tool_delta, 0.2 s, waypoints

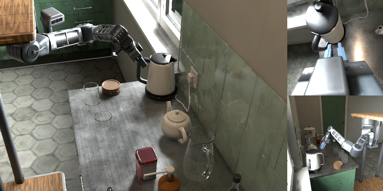R 6 891 1538, 51 83 24, 32 8 -95, 20. Camera 1114, 1 58 82, 100 -1 0

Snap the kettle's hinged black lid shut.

R483496532501498491480
